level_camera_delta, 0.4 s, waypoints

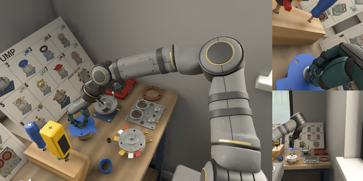R -204 569 440, 0 100 -1, -98 0 -17, 6, tips 13 30 105, 20 49 105, 6 49 105. Base. Camera 638, -2 69 72, 100 3 0

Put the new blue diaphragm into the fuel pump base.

R524447537500500500494t501507498i499496499m500496498
